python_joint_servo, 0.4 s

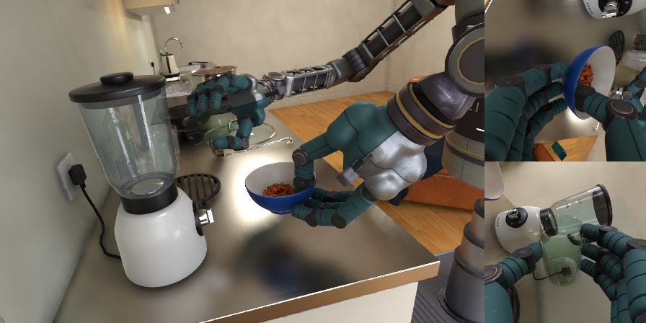R joints 71 111 81 98 -54 20 -59, 851 -67 227, 66 75 -1, 22 -18 96, 64, tips 0 -52 232, 37 36 234, 0 40 235, -37 40 235. L joints 24 47 5 116 96 19 10, 700 150 108, 42 -53 -74, 46 -58 68, 0, tips 0 13 230, 37 -6 233, 0 -14 234, -37 -7 233. Torso joints 305. Camera 895 625 434, -14 -90 -42, -97 20 -11
right.servo_j([1.240, 1.944, 1.414, 1.703, -0.941, 0.341, -1.029])
right.gripper.move(0.064)
right.move_thumb(0.000, -0.052, 0.232)
right.move_index(0.037, 0.036, 0.234)
right.move_middle(0.000, 0.040, 0.235)
right.move_ring(-0.037, 0.040, 0.235)
left.servo_j([0.420, 0.818, 0.089, 2.024, 1.671, 0.327, 0.169])
left.gripper.move(0.000)
left.move_thumb(0.000, 0.013, 0.230)
left.move_index(0.037, -0.006, 0.233)
left.move_middle(0.000, -0.014, 0.234)
left.move_ring(-0.037, -0.007, 0.233)
torso.move(0.305)

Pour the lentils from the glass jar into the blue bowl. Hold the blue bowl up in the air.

right.servo_j([1.286, 2.008, 1.322, 1.769, -0.864, 0.005, -0.849])
right.gripper.move(0.050)
right.move_thumb(0.000, -0.030, 0.227)
right.move_index(0.037, 0.027, 0.232)
right.move_middle(0.000, 0.026, 0.232)
right.move_ring(-0.037, 0.026, 0.232)
left.servo_j([0.441, 0.831, 0.075, 2.016, 1.746, 0.346, 0.095])
left.move_thumb(0.000, -0.002, 0.223)
left.move_index(0.037, -0.004, 0.233)
left.move_middle(0.000, 0.008, 0.224)
left.move_ring(-0.037, -0.005, 0.232)
